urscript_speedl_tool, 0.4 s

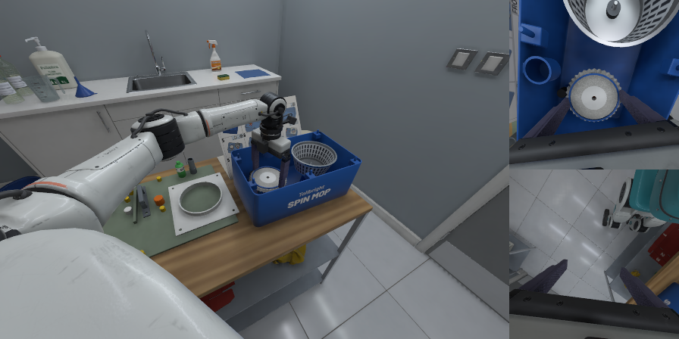R 379 248 -64, 0 100 0, -83 0 56, 128. L 49 454 506, 0 100 0, 69 0 -73, 120. Base. Head 34 40. Camera 569, 0 65 76, 100 0 0

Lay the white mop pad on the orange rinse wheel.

speedl(in_tool([0.000, 0.000, 0.000, 0.00, 0.00, 0.00]), a=5) # right
rq_move(0) # right
speedl(in_tool([0.001, -0.002, 0.010, 0.00, 0.00, 0.00]), a=5) # left
rq_move(28) # left
set_base([0.000, 0.000, 0.000])
set_head([0.00, 0.00])
